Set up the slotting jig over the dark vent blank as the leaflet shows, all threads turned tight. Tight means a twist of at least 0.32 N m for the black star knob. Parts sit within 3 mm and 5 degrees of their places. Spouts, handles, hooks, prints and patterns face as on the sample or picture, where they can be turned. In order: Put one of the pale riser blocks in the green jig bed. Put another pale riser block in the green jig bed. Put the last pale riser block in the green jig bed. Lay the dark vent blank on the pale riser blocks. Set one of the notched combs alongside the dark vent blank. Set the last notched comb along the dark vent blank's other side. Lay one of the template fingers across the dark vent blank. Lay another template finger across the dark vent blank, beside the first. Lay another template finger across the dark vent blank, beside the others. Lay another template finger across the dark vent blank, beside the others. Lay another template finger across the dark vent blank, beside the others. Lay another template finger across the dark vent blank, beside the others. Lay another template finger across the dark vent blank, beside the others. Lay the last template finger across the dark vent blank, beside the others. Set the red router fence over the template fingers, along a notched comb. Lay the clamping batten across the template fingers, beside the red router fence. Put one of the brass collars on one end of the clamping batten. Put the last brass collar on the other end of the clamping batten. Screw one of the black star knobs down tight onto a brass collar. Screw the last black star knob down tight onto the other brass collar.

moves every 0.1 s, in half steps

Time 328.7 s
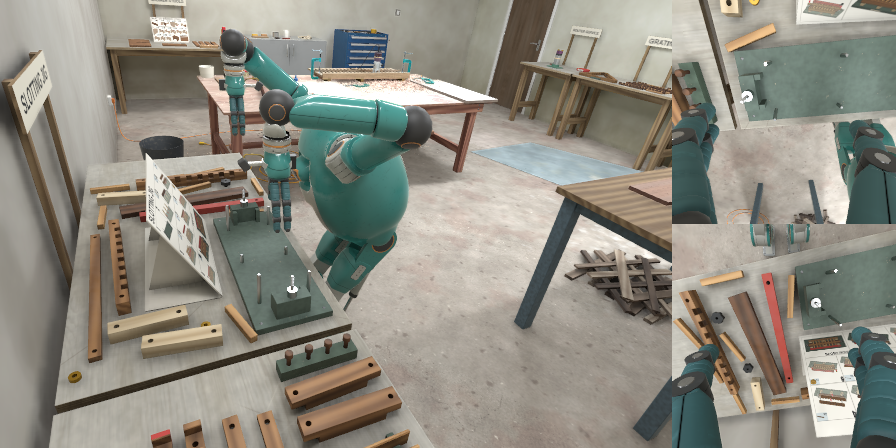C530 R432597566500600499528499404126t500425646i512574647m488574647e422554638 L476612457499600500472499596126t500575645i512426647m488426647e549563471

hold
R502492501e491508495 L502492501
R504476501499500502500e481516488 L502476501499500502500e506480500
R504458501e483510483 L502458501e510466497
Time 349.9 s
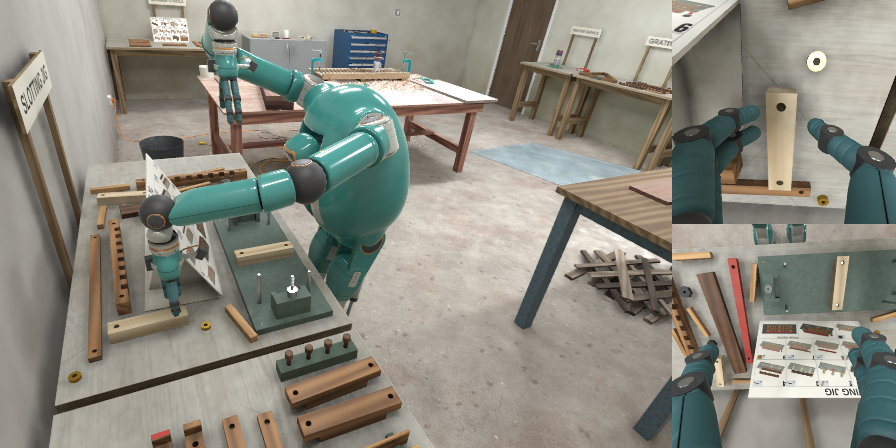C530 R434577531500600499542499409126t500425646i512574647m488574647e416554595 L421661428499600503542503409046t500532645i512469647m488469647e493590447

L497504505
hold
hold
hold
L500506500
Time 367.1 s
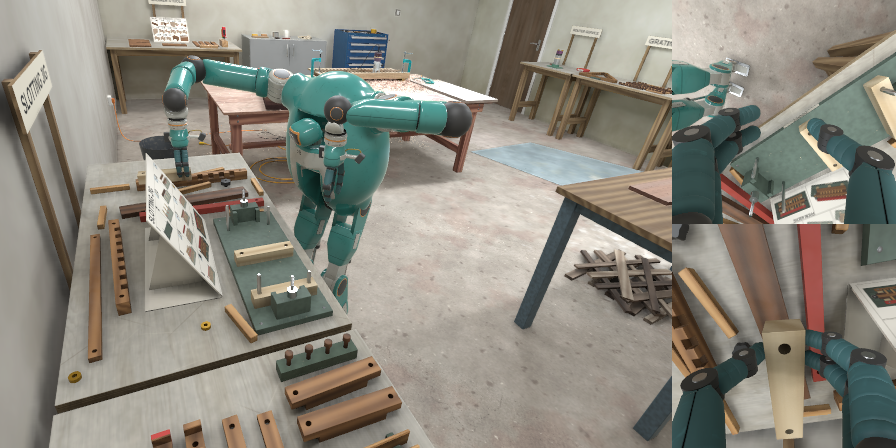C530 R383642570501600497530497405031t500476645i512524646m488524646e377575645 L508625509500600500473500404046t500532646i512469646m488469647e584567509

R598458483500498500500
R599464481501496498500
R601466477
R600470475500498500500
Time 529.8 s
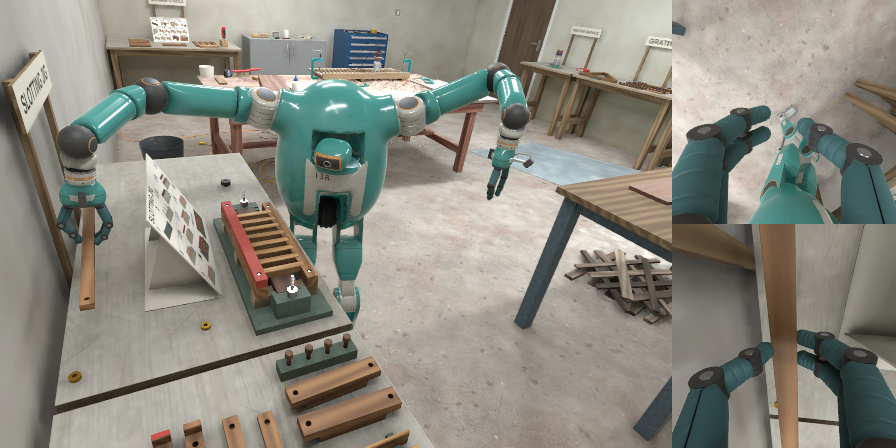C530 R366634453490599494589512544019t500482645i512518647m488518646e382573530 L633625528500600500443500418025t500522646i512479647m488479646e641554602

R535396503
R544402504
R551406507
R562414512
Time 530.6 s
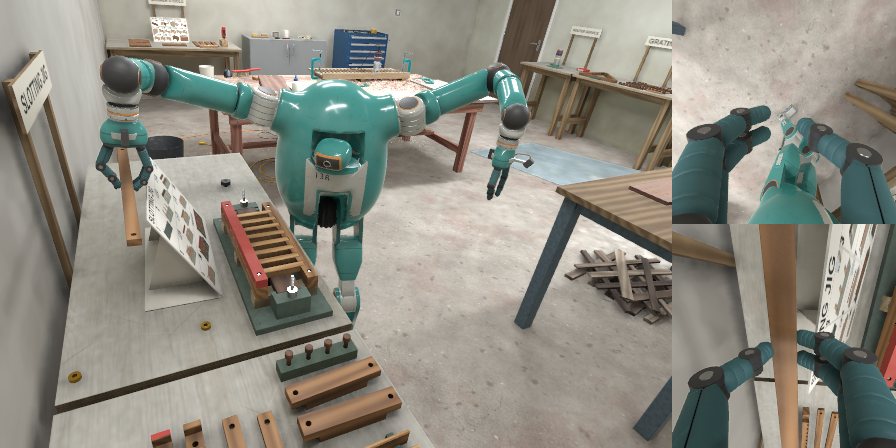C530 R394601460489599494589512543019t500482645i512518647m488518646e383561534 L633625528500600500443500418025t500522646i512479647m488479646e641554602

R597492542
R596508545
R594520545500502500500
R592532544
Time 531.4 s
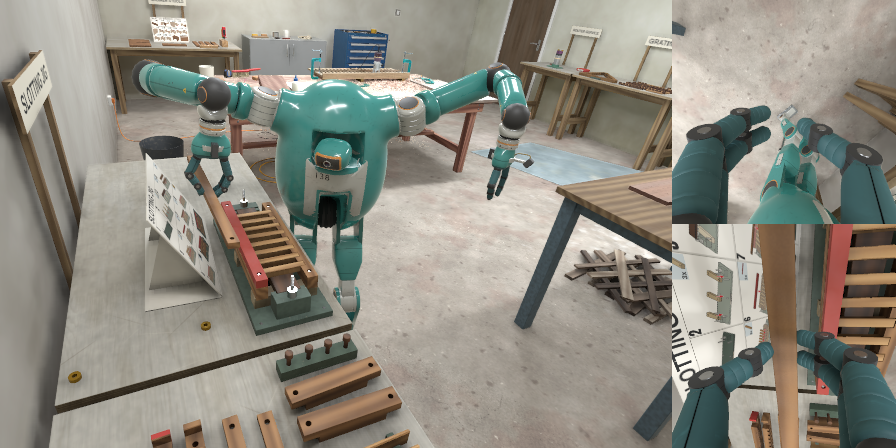C530 R434614479489599494590513543019t500482645i512518646m488518646e384561532 L633625528500600500443500418025t500522646i512479647m488479646e641554602

R582554541e519508464
R582558539
R580562535
R576560530501502497500
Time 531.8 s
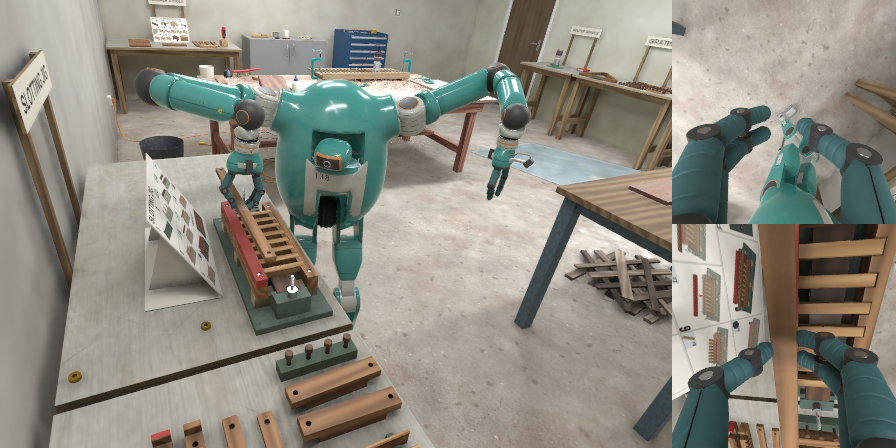C530 R450626486489599494590513543019t500482645i512518646m488518646e389564522 L633625528500600500443500418025t500522646i512479647m488479646e641554602

R569558529
R557548523
R541536515
R524524508
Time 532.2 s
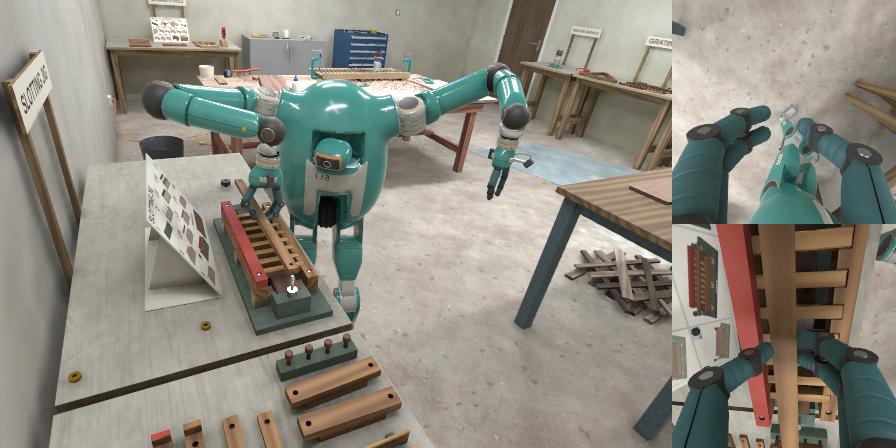C530 R463637491489599495590512542019t500482645i512518646m488518646e396570512 L633625528500600500443500418025t500522646i512479647m488479646e641554602

R512514504
R504504501
hold
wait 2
R499502498499502498500
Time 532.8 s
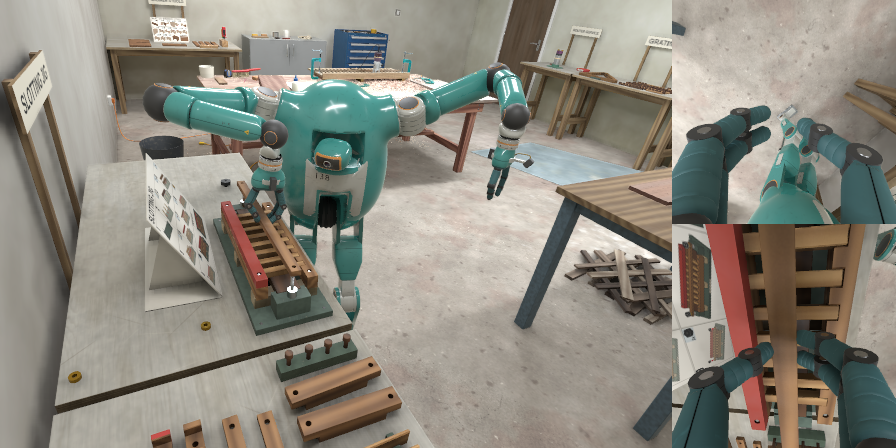C530 R464638492489599495590512542019t500482645i512518646m488518646e398571511 L633625528500600500443500418025t500522646i512479647m488479646e641554602

R499506498501502497500
R500510500502502495500
R500512500502502495500
R500514500
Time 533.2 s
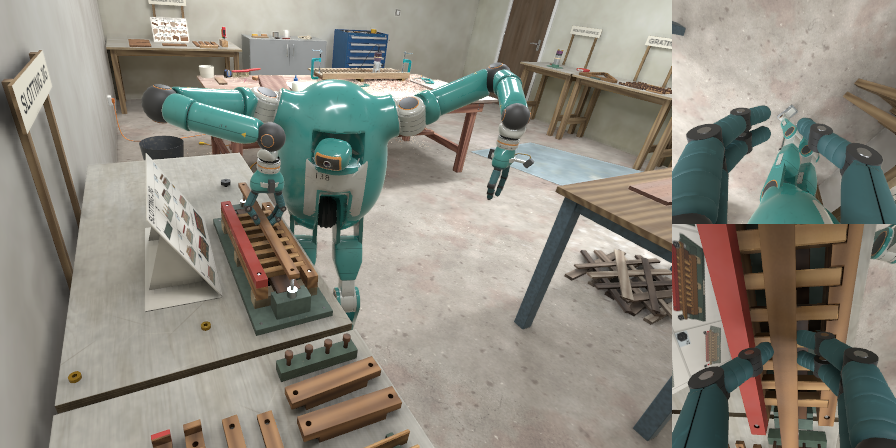C530 R464640491492600496591509540019t500482645i512518646m488518646e396572511 L633625528500600500443500418025t500522646i512479647m488479646e641554602

R500516500
R500524500
R500530500e503508497
R500534500
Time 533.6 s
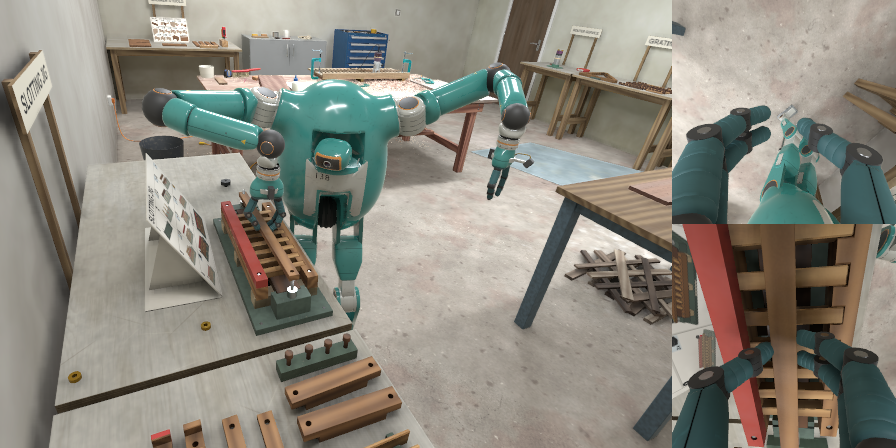C530 R464645491493600496591508540019t500482645i512518646m488518646e397574511 L633625528500600500443500418025t500522646i512479647m488479646e641554602

R500532500
R500530500
R499528498
Ri500487496
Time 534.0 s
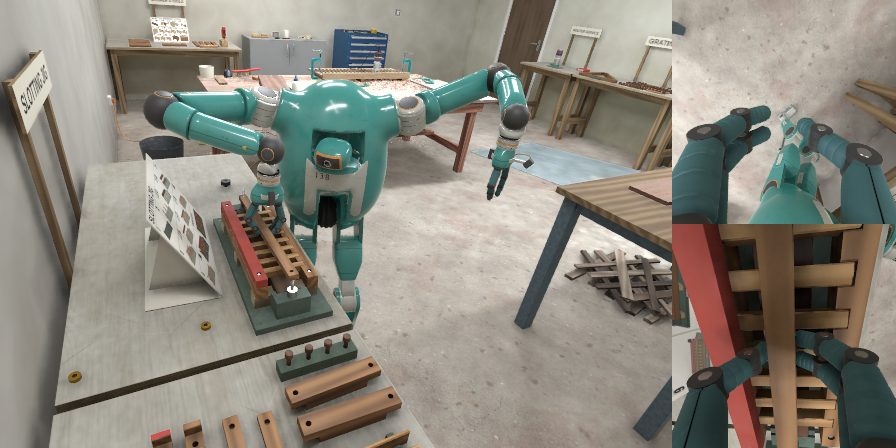C530 R464650491493600496591508540013t500484644i512515645m488514645e397576510 L633625528500600500443500418025t500522646i512479647m488479646e641554602

R500508500t500514495i500487496
Rt500507498i500493499m500494499
hold
Rt500505498i500496499m500497499
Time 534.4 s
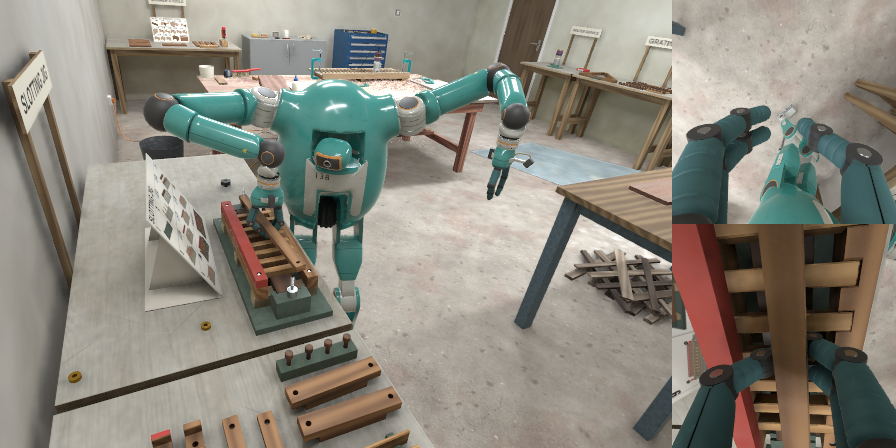C530 R464651491493600496591509540000t500496640i512506643m488505642e397577510 L633625528500600500443500418025t500522646i512479647m488479646e641554602

R498500501501500497500t500501499i500499499m500500499
R498498501501500496500t500498499i500502499m500502499
R498496501498500494500t500497500i500502500m500503500
R498494501497500492500t500498500i500502500
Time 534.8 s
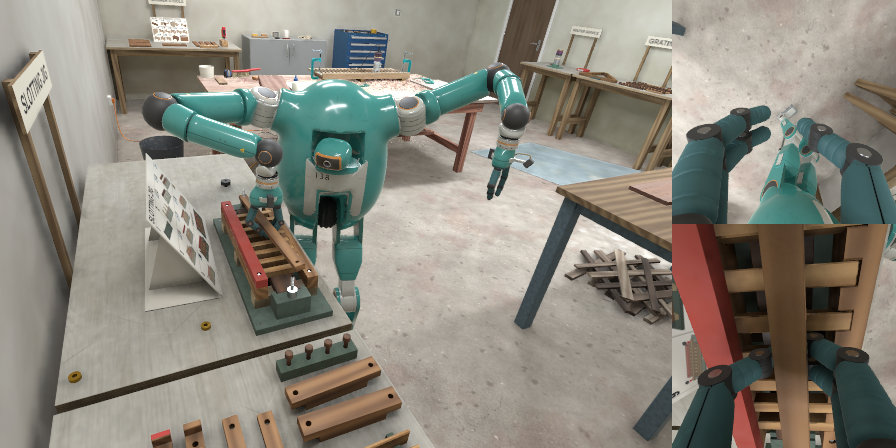C530 R464651491495600496591506540000t500494640i512507642m488507642e396577511 L633625528500600500443500418025t500522646i512479647m488479646e641554602

R498494501497498491500
R498494501496498489500
R498494501496500489500
R498494501497500491500
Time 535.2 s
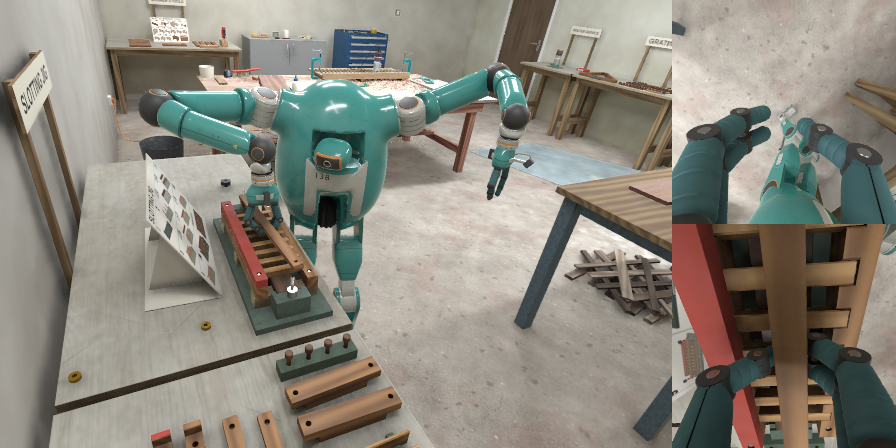C530 R463649491503600493591500541000t500493640i512509643m488508642e392576516 L633625528500600500443500418025t500522646i512479647m488479646e641554602

R498494501500498494500
R500496500501498496500i500499499
R500498500
Rt500501499
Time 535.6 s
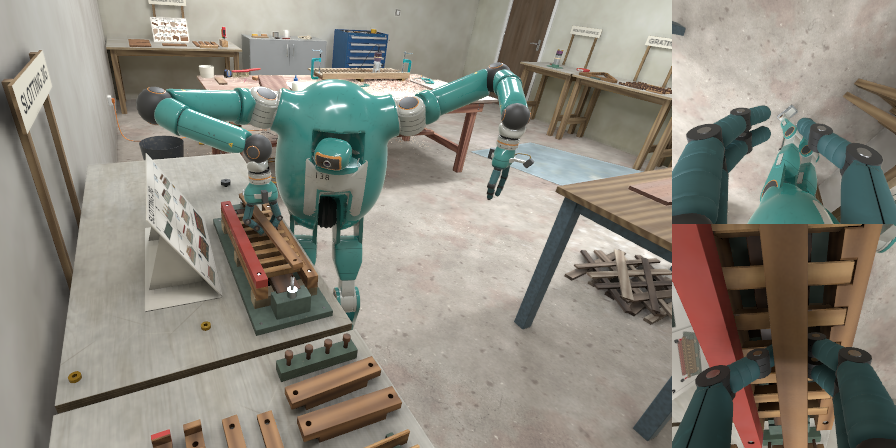C530 R463649491506600492591497542000t500493640i512509642m488509642e390575518 L633625528500600500443500418025t500522646i512479647m488479646e641554602

hold
hold
R500502500
R500504500503500501500
R498508501505500502500
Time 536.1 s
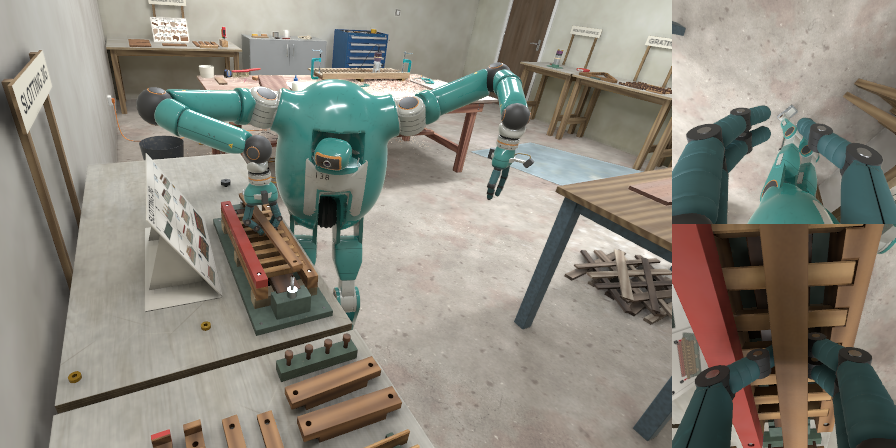C530 R463649491506600494591497542000t500493640i512508642m488509642e390576517 L633625528500600500443500418025t500522646i512479647m488479646e641554602

R497508499508500504500t500501500
R497508499508500504500
R497506499507500502500
R497506499505500502500
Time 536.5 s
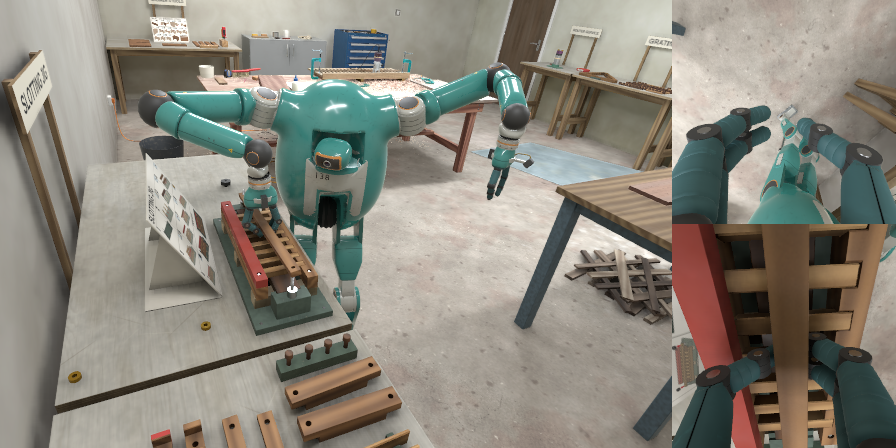C530 R463651491504600499591497541000t500493640i512509642m488509642e392577516 L633625528500600500443500418025t500522646i512479647m488479646e641554602

hold
R500502500503500501500m500499500
hold
hold
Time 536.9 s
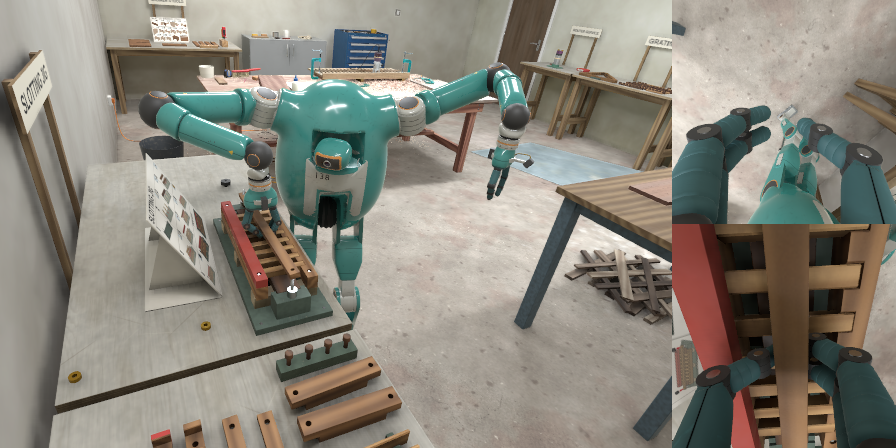C530 R463652491503600501591497541000t500493640i512509642m488508642e392577515 L633625528500600500443500418025t500522646i512479647m488479646e641554602

hold
R499500498
R499500496i500499500
R499502498
R499504498t500498500i500502500m500503500
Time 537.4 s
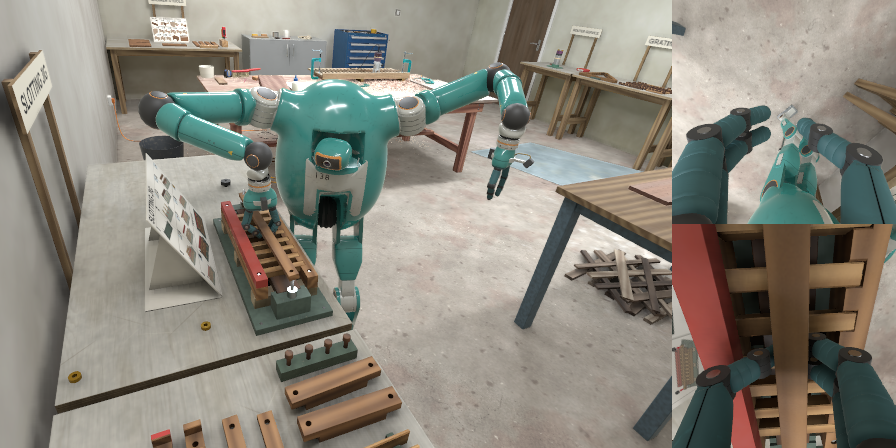C530 R462652491503600500591497541000t500493640i512509642m488508642e392577515 L633625528500600500443500418025t500522646i512479647m488479646e641554602

Rt500497500
Rt500497500i500502500
Ri500502500
hold
R500498500
hold
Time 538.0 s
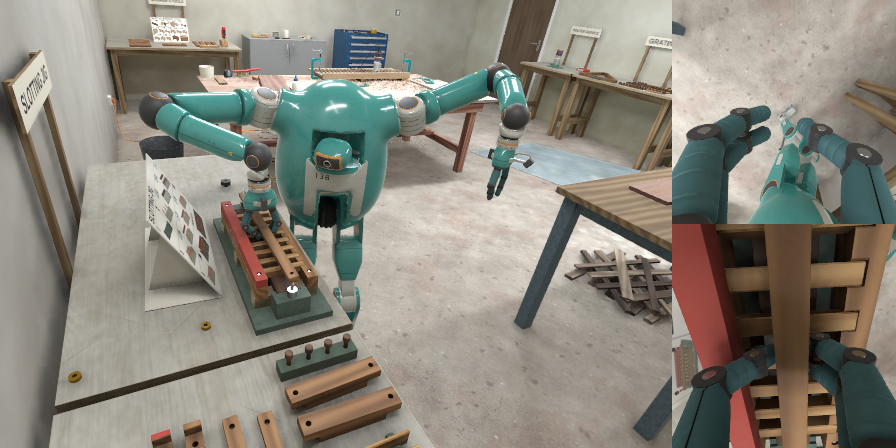C530 R462652490503600500591497541004t500490640i512512643m488511643e392578515 L633625528500600500443500418025t500522646i512479647m488479646e641554602

R503496501
R503494501
R503494501i500499499
R503496501
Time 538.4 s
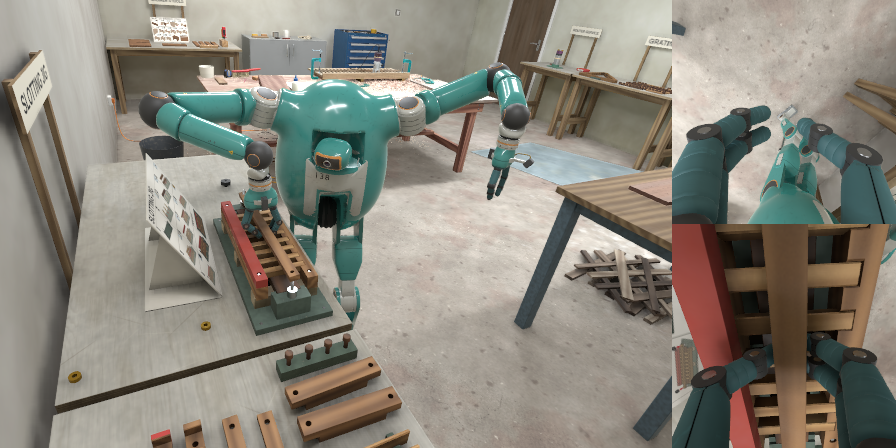C530 R463651491503600500591497541004t500490640i512512642m488511643e392577515 L633625528500600500443500418025t500522646i512479647m488479646e641554602

R503498501
Ri500499500
hold
Rt500501500
Rt500494502i500505501m500505501
R500502500t500481504i500517503m500516503
Rt500476504i500522503m500517503
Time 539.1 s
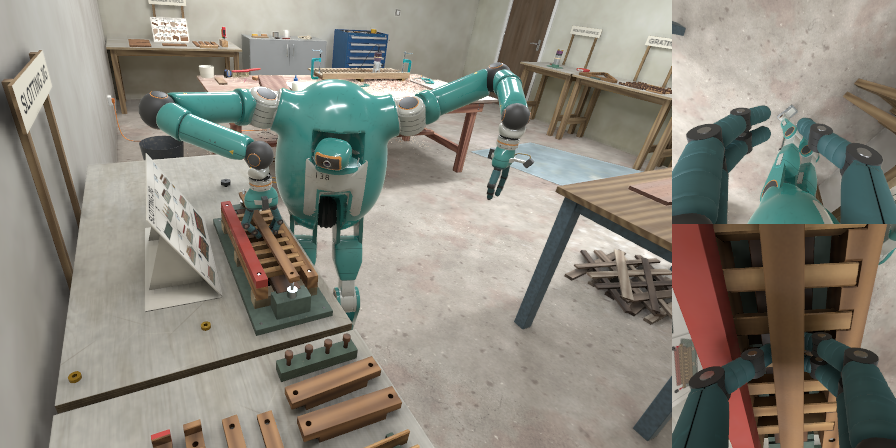C530 R463651491503600500591497541015t500484642i512516644m488515644e393577514 L633625528500600500443500418025t500522646i512479647m488479646e641554602

R500502500t500484503i500522503m500515503
Ri500510502m500511502
R500500500i500501501m500505501
R501498502m500504501
